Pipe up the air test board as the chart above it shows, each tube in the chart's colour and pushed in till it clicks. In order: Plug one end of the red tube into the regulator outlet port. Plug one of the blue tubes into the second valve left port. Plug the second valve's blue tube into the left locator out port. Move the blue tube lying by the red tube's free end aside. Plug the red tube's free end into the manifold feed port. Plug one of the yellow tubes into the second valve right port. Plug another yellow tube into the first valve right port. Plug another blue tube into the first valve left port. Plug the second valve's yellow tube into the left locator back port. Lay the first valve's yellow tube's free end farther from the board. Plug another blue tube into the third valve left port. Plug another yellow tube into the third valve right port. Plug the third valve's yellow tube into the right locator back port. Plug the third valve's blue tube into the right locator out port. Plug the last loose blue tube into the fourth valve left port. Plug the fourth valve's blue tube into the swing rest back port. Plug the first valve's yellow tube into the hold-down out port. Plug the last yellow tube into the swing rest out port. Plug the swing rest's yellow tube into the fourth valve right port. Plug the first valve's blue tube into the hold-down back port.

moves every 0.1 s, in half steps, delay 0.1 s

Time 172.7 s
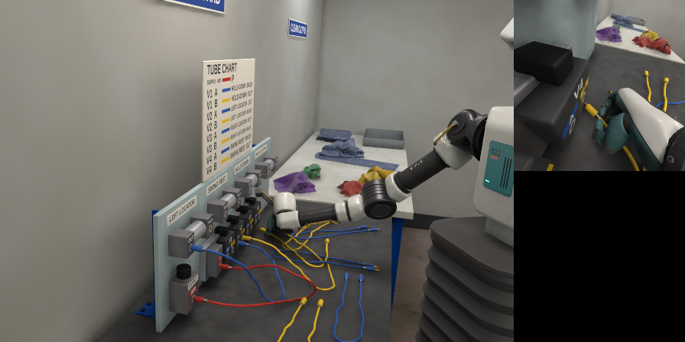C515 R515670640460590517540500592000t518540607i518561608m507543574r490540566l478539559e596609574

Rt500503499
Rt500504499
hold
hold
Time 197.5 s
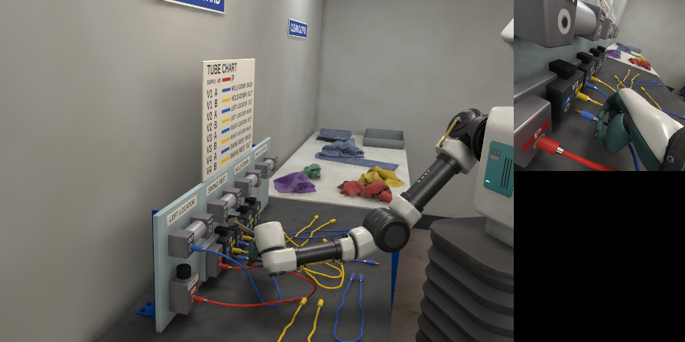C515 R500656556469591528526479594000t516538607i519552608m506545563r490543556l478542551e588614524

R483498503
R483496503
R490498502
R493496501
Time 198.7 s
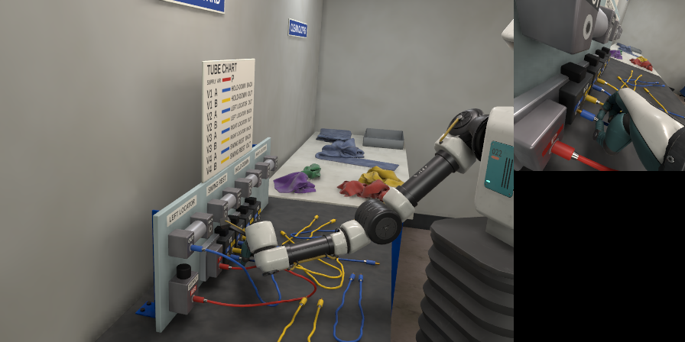C515 R494656557469591528526479594000t516538607i519552608m506545563r490543556l478542551e582608524

hold
R493490501
R486488502
R476488504
R474492504
R472492505501500503500
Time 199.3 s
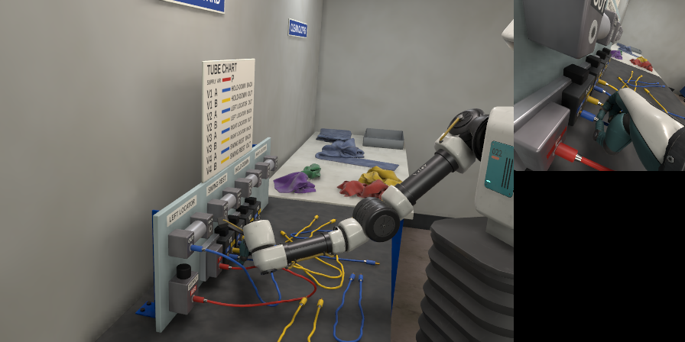C515 R492656558470591529526479594000t516538607i519553608m506545563r490543556l478542551e579605524

R475492506
R478494505
R478494505
R477494507t506525481
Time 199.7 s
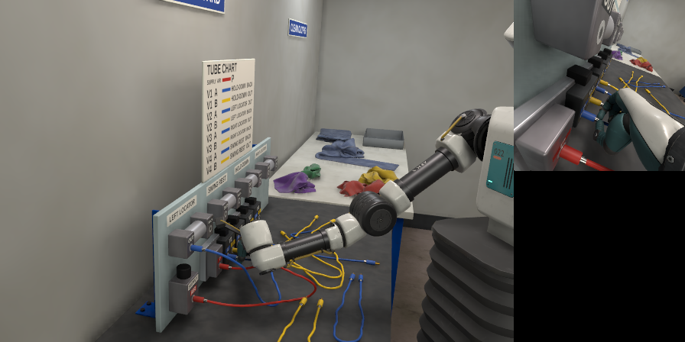C515 R492656558470591529526478594000t516538606i519553608m506545563r490543556l478542551e577602524

R479494508
R487492505
R496490500
R503490497
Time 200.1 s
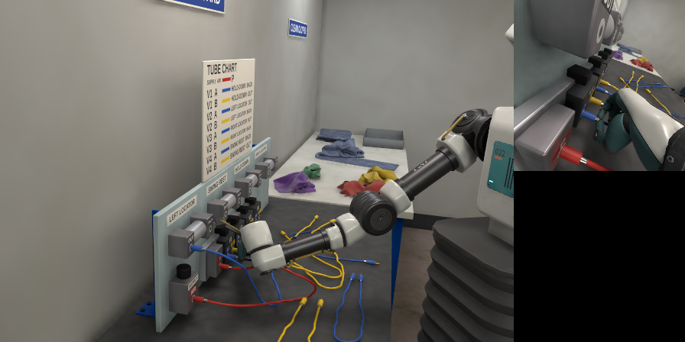C515 R492656558469591529526479594000t516538606i519553608m506545563r490543556l478542551e578604524

R509490495
R509492495
hold
hold
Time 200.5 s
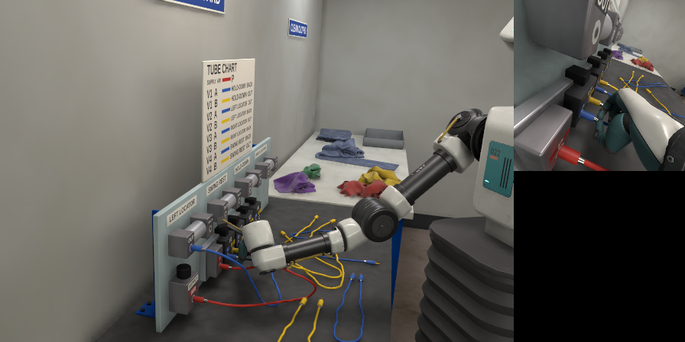C515 R492656558469590529526479594000t516538607i519552608m506545563r490543556l478542551e580607524

Rt505524483i505478482
R506494496t505522485i505480484m500501499l500500499
R509494495t505524482i505478481
R511494494t506526480i506476479
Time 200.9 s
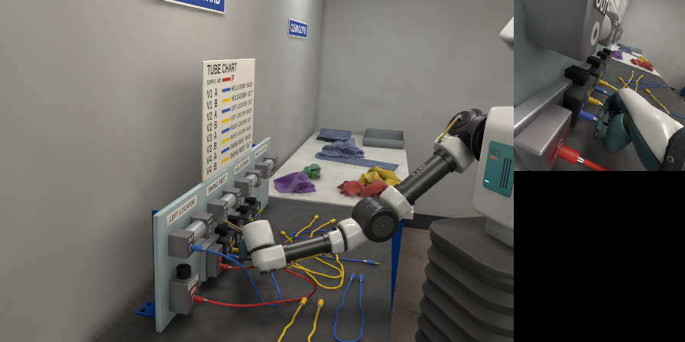C515 R493655558469590529526479594000t516538607i519552609m506546562r490543555l478542550e581607524

R513496495
hold
Ri506476478m500499501
Rl500500501
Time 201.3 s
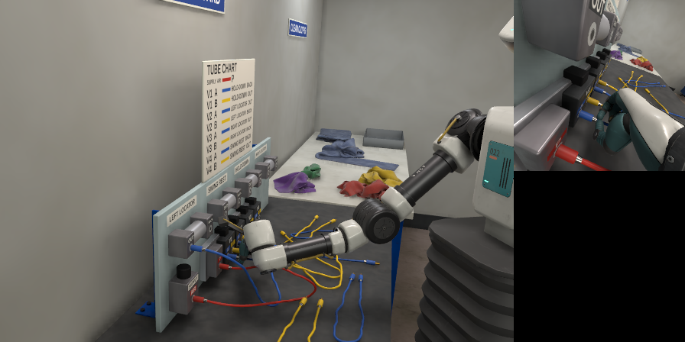C515 R493655558468590529526479594000t516538607i519552609m506545562r490543555l478542550e582608524

R511498496
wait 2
Rt505523482i505479481m500500501r500500501
R508498497t503512491i502491490m500498503r500499504l501500502
R506498496t502497498i500506498m500499506r500498508l502497505
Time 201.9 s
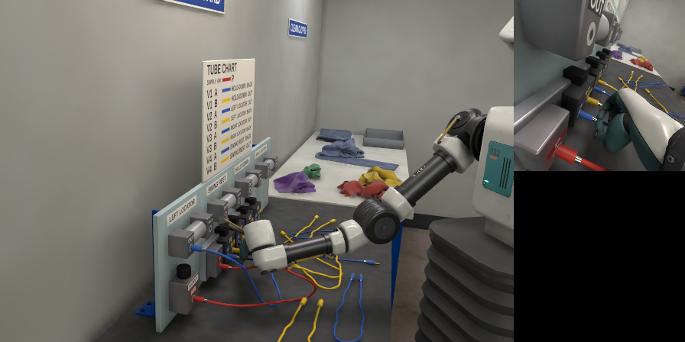C515 R493656558469590529526479594000t516538606i520553608m506543565r490542558l478541552e582608524

Rt501491500i498512499m500498508r500498505l501498507
R505494498t501489502i498512500m500499507r500500502
Rt500492502i498508501m500501506r500500502l500500503
R500494500t500498500i499502500l500500502
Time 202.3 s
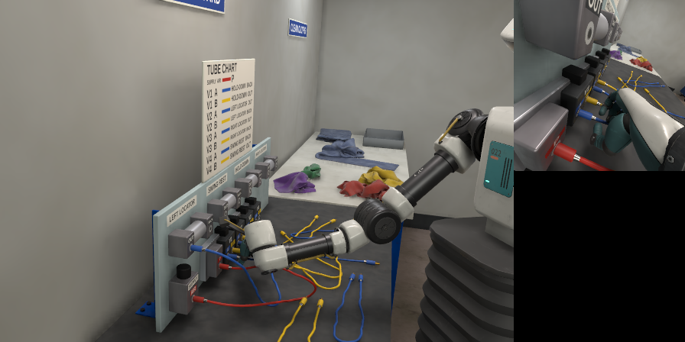C515 R494655558469590529526479594011t518528607i518565608m506543574r490541563l479539559e582608524

R501494498
R505484498i500499500r500500502
R514474498500502500500
R527456508500506500500
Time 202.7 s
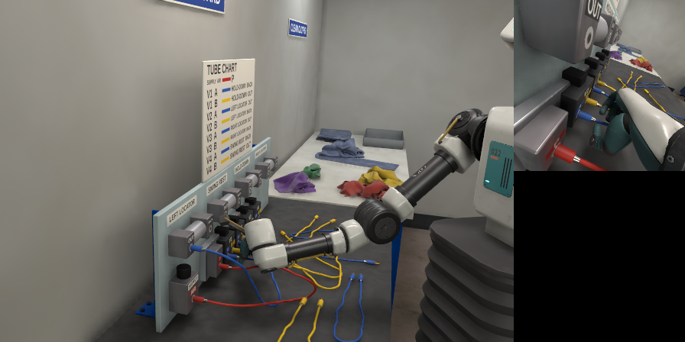C515 R494653558469591529526479594010t517529607i517565608m506544575r490541565l478539560e583609524

R538446524499510502500
R546458558498516505500
R552478589497522507500
R554496608495526506500
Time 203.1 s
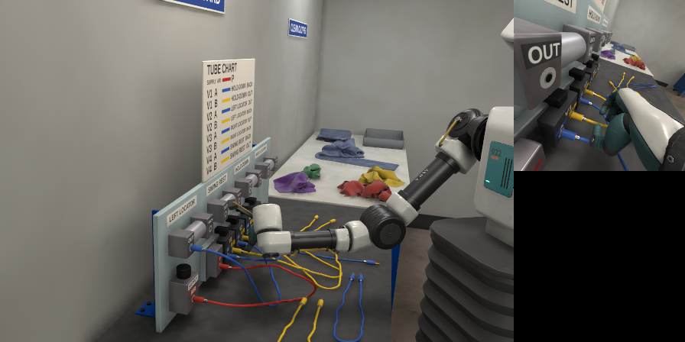C515 R504646571469590531538482591010t517529607i517565608m506544575r490541565l478539560e588615532

R555500611495526506500
R556502609498524505500
R556504609498522505500
R557504607498522505500
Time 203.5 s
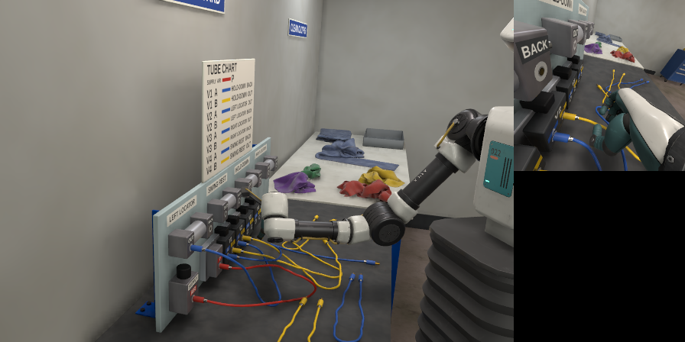C515 R513647591470590533552486585010t517529607i517565608m506544575r490541565l478539560e594618548

R557504603498522505500
R549504586498518505500
R537502563498514504500
R525500538
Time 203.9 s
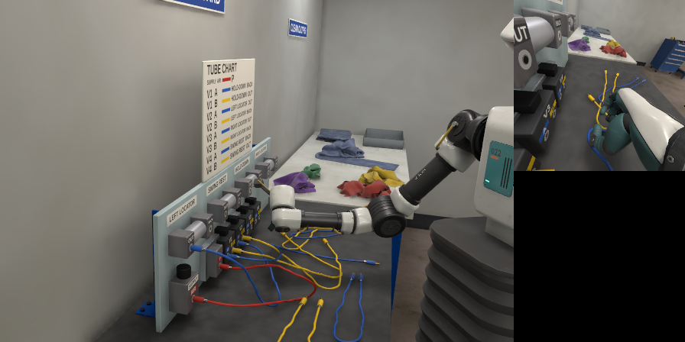C515 R523649610472589535563490577010t517529607i517565608m506544575r490541565l478539560e600618562

R513498519500504500500
R506498507
R504496502
hold
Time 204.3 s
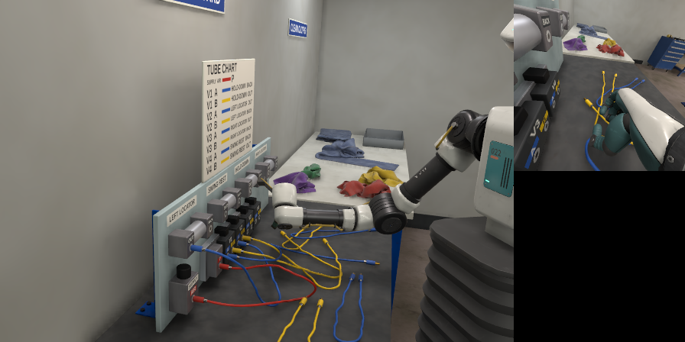C515 R524649611472589535564490577010t517529607i517565608m506544575r490541565l478539560e601617564

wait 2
B501503499
B503513495
B505526489
B508539484
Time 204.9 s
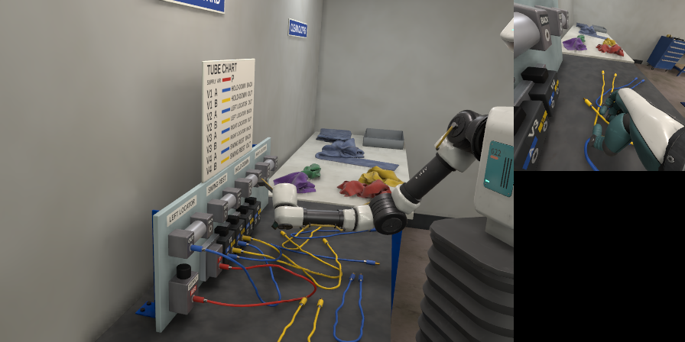C515 R525649610472590535564490576010t517529607i517565608m506544575r490541565l478539560e602617560

B511550480
B513558477
B513561475
B514562475
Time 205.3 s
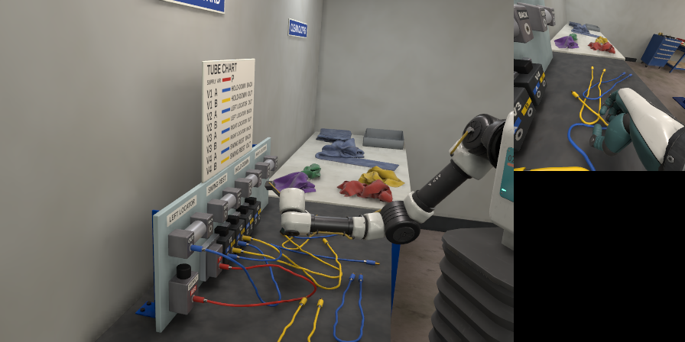C515 R533648594474589537569490572010t517529607i517565608m506544575r490541565l478539560e607618539

B513557476
B511551479
B508541483
B506530488
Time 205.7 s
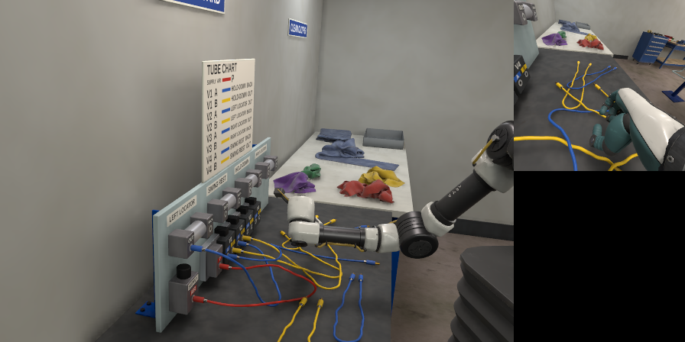C515 R540648578477589539573490567010t517529607i517565608m506544575r490541565l478539560e609617520

B503515494
hold
hold
hold
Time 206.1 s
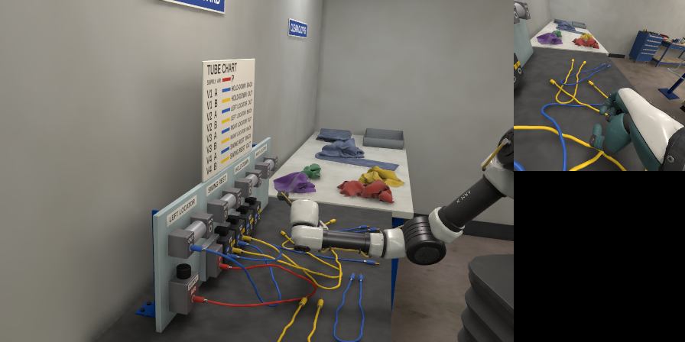C515 R541649574478589539575490566010t517529607i517565608m506544575r490541565l478539560e610617516

hold
hold
hold
hold
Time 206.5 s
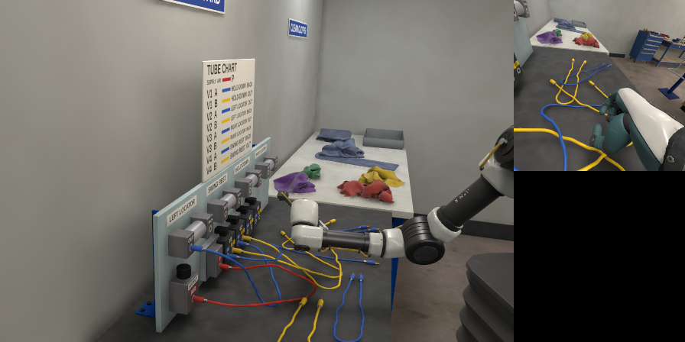C515 R542649574478589539575490566010t517529607i517565608m506544575r490541565l478539560e610617516

hold
hold
hold
R504496502
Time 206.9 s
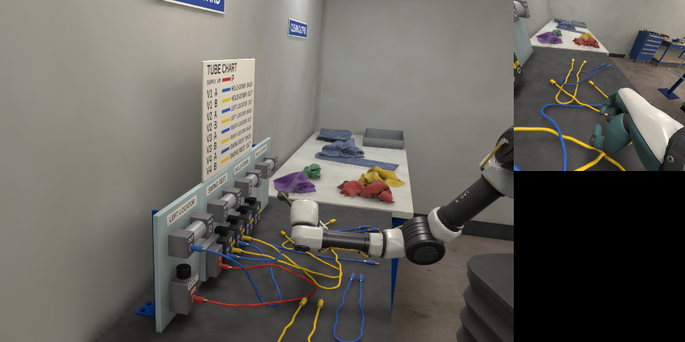C515 R542649575478589539575490566010t517529607i517565608m506544575r490541565l478539560e610617516

R519498522499502502500
R539502550498506504500
R559504582498510505500
R573504601496512505500
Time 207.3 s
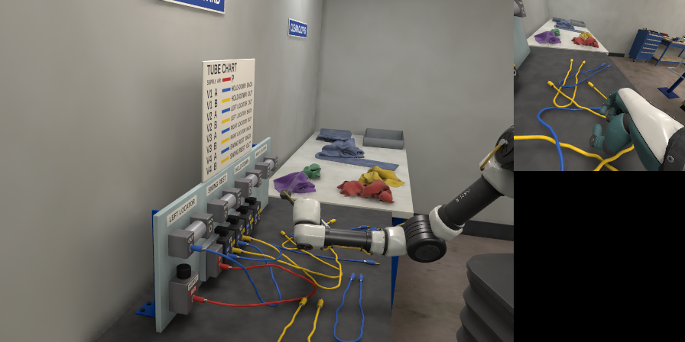C515 R548650584477589539577492563010t517529607i517565608m506544575r490541565l478539560e615615524

R580500609496512505500
R584500606496512505500
R587500603497512503500
R583504597497512503500
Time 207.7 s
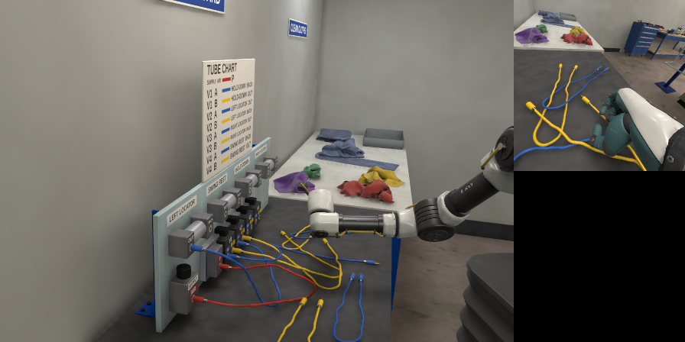C515 R562651603478590538582496557010t517529607i517565608m506544575r490541565l478539560e628606541

R564518571498510505500
R541534541498506505500
R522534514
R508520501
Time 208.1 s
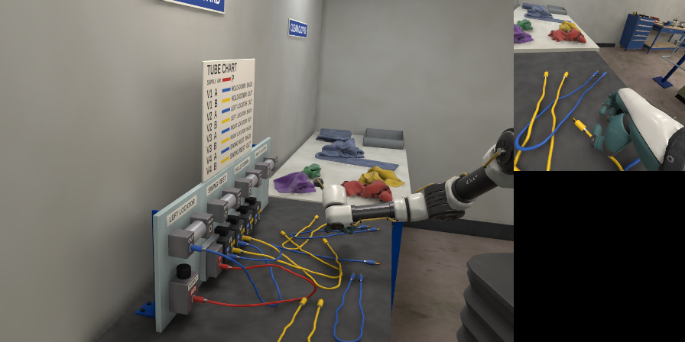C515 R573656616477590537585500553010t517529607i517565608m506544575r490541565l478539560e634601546

R502506496
R502500496500500500500
hold
hold
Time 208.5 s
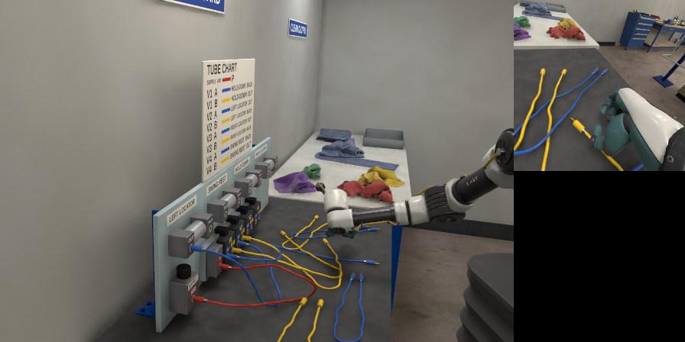C515 R574659616477590537585500553010t517529607i517565608m506544575r490541565l478539560e634602546

hold
R499496497
R496498498
R488510501
R478524505
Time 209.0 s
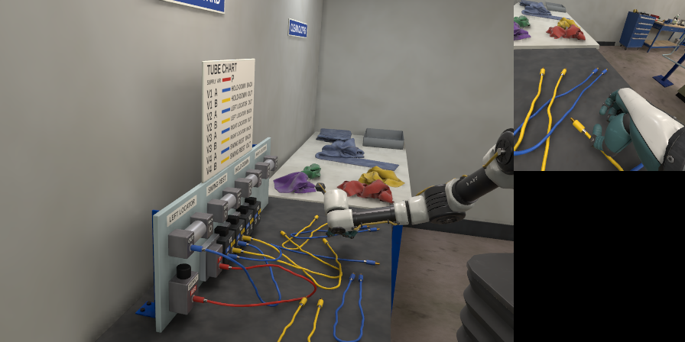C515 R573659617477590537585500553010t517529607i517565608m506544575r490541565l478539560e632603545

R472540505
R472544505
R482538501
R493524497
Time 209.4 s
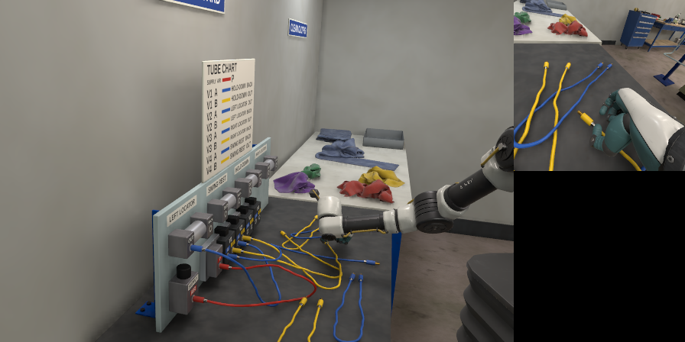C515 R568667618477590537585500553010t517529607i517565608m506544575r490541565l478539560e619607537

R502510496
hold
R503496499
hold
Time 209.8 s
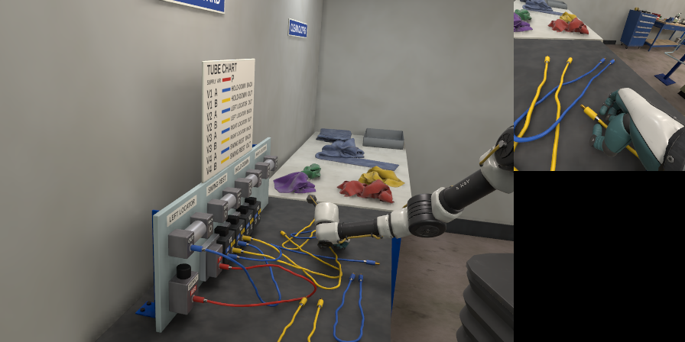C515 R568670618477590537585500553010t517529607i517565608m506544575r490541565l478539560e618607536

hold
hold
Rt500505500i501495500
hold
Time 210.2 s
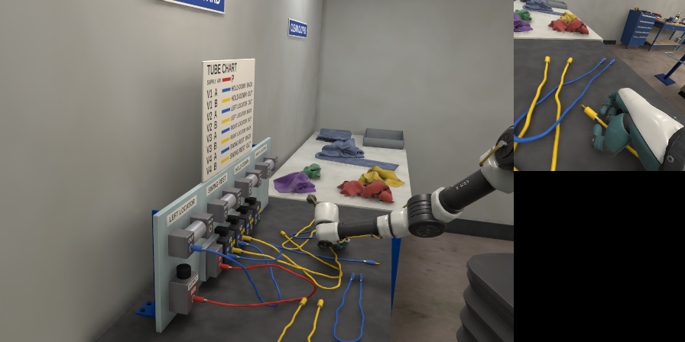C515 R568670618477590537585500553007t517531607i518562608m506544575r490541565l478539560e618607536

Ri501495500
Ri500495500
Rt500501500i500495500
Rt500497500i500495500
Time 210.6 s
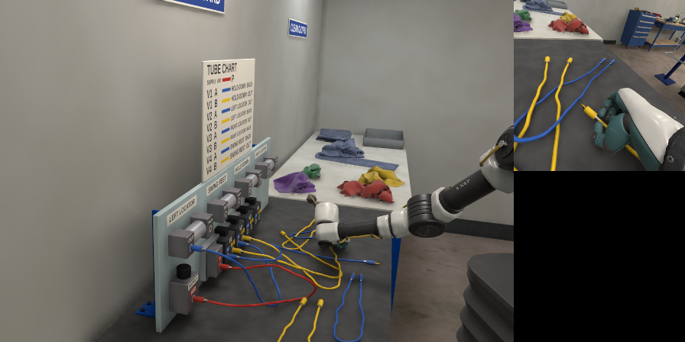C515 R568670618477590537585500553001t517534607i518557608m506544575r490541565l478539560e618607536

Ri501495500
Rt500502498i500497498m500500499
Rt501512495i502491494m500500497r500500498l501500498
Rt503521489i504484488r500500497
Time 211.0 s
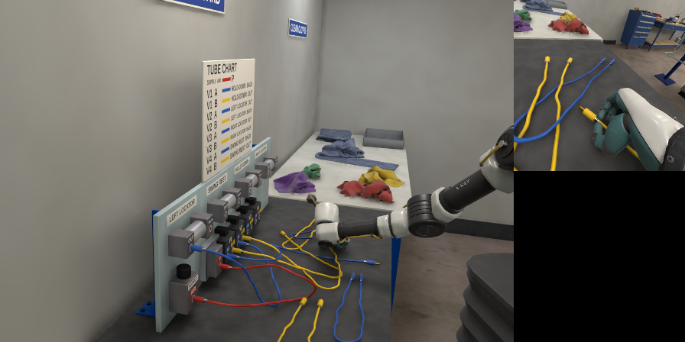C515 R568670618477590537585500553000t517535605i519553607m506544573r490541565l479539559e618607536

Rt503522487i504482486m500500497l501500497
Rt502517490i503485489m500500497r500500497
R502490496t503518490i504484489m500500497r500500497l501500498
R502484496t503518489i504483488m500500497l500500498
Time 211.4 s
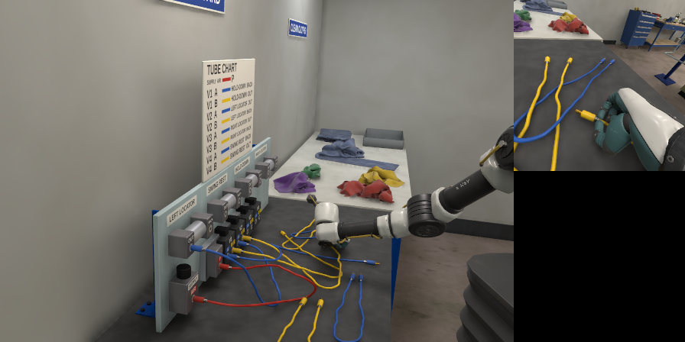C515 R568670618477590537585500553000t517537606i519553607m507544569r490541561l479539556e618607536

R502470496t503519488m500500497r500500497l500500498
R503456497t503520488i504482487m500500497l500500498
R501452498t503520487i504481486m500500497r500501497l500501498
R503466499t504521487m500500497l500501498
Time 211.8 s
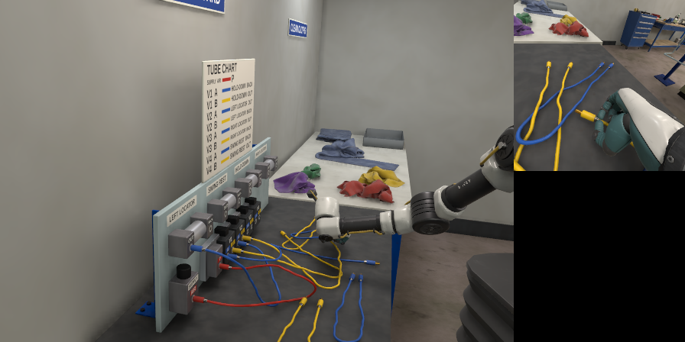C515 R568663618477590538585500553000t517537606i519553608m507544566r490541558l479540553e622606539

R502482496t504521486i505480485m500500497l500501498
Rt504522485i505479484m500501498r499501499
Rl500501499
Rt504523484i505479483r500501499l500501499
Rt504524483i505478482r500501499
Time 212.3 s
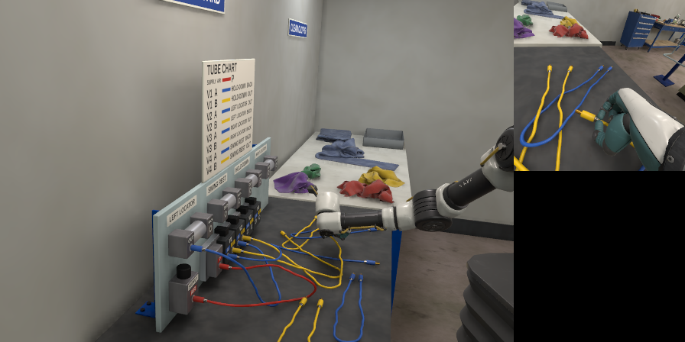C515 R568661618477590537585500553000t517537606i519553608m507545563r490542556l478541551e623605540

hold
Rt504525482
Ri506477481
R499494497t505526481i506476480
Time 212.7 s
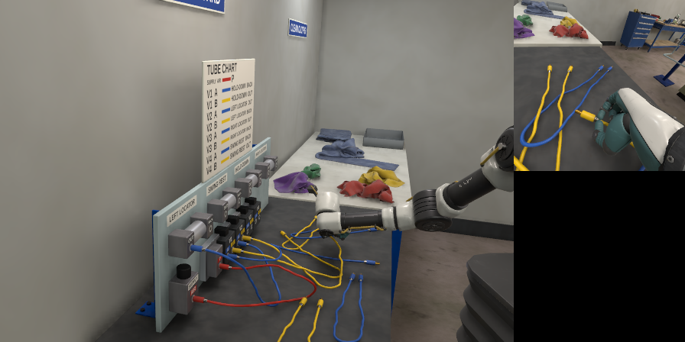C515 R568661618477590537585500553000t517537607i519553608m507545563r490543556l478542551e623605540

hold
hold
hold
R483490479499496502500
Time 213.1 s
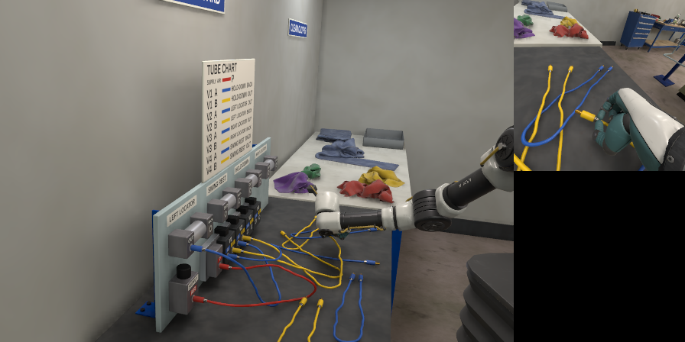C515 R567661618477590537585500553000t517537607i519553609m507545563r490543556l478542551e623605540

R461482460498492504500
R439474437496488505500
R426470425496484505500
R422468416495482506500
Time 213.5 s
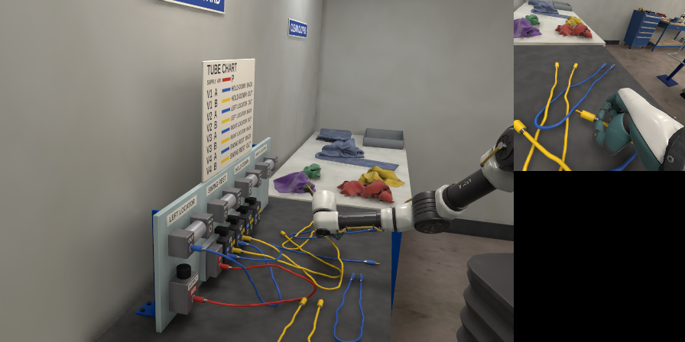C515 R559658609473590534582503558000t517537607i519553609m507545563r490543556l478542551e621607537

R422464416495482506500
R426462416495482506500
R429462415495482506500
R432462412495482506500
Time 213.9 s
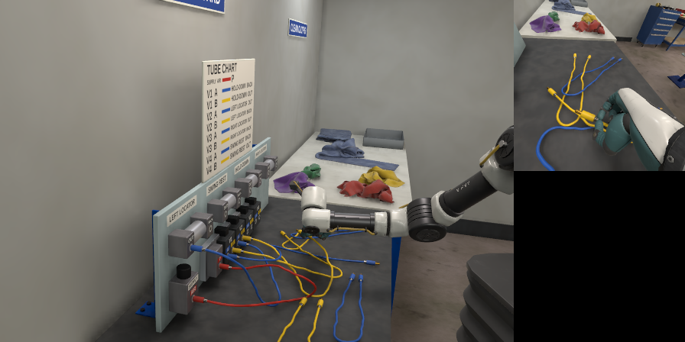C515 R543651593465590527574508567000t517537607i519553609m507545563r490543556l478542551e615611530

R433460410494480508500
R438458410494480508500
R440456409492480507500
R441456407493480506500
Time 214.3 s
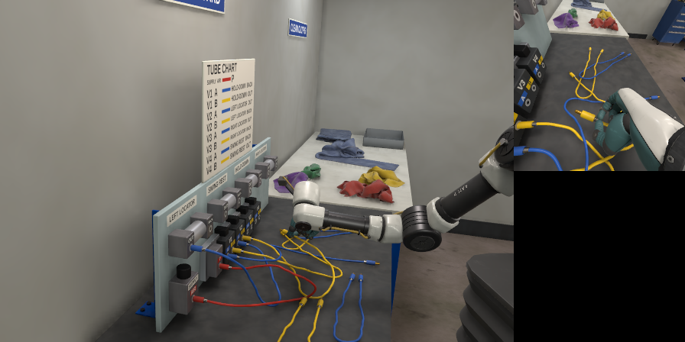C515 R528643572457589517562515577000t517537607i519553609m507545563r490543556l478542551e609613522

R441454407493480506500
R444454406493480506500
R445454407492478507500
R445454407492478507500
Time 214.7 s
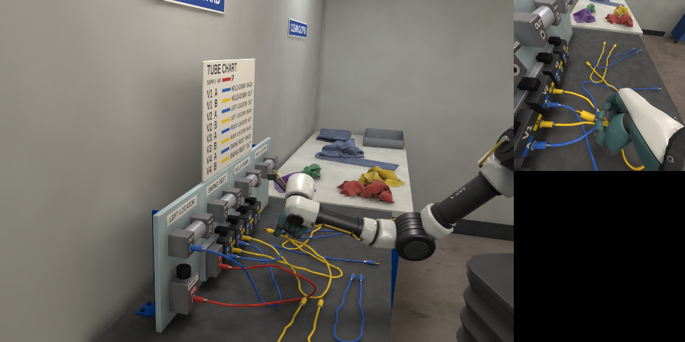C515 R517635556452588508552521583000t517537607i519553609m507545563r490543556l478542551e600614511

R445452407491478505500
R449452404491478505500
R451454405491478505500
R444456406489476506500
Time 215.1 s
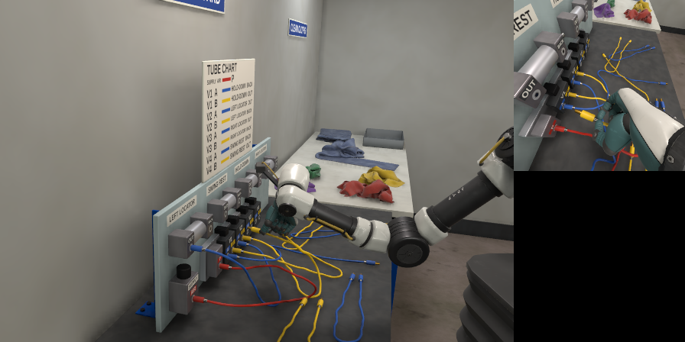C515 R505626534449586493536528589000t517537607i519553609m507545563r490543556l478542551e592612499

R440460415489478504500
R439474441492482503500
R447488467497488503500
R463496490
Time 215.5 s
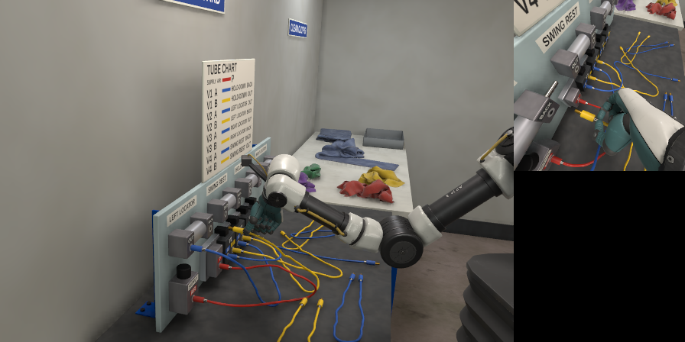C515 R492621522449584482523534591000t517537607i519553609m507545563r490543556l478542551e583605491

R481500498
R494498499499500502500
hold
R501494498
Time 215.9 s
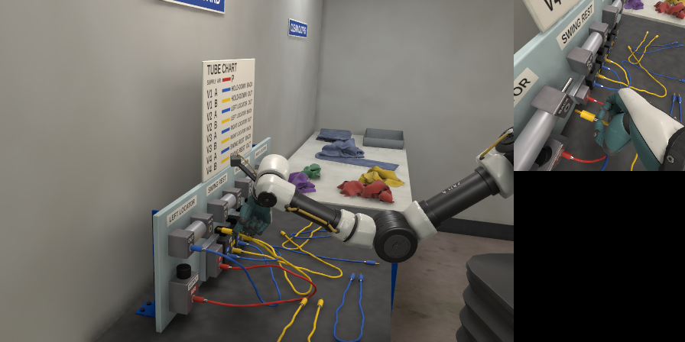C515 R489621522448583481522534591000t517537607i519553609m507545563r490543556l478542551e582604491

hold
hold
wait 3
R505496498
hold
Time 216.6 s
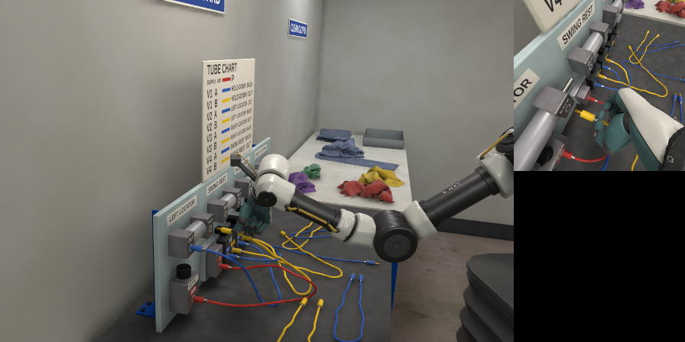C515 R490621522448583481522534591000t517537607i519553609m507545563r490543556l478542551e582604491

hold
hold
R491496500499500493500
R483494503497500488500
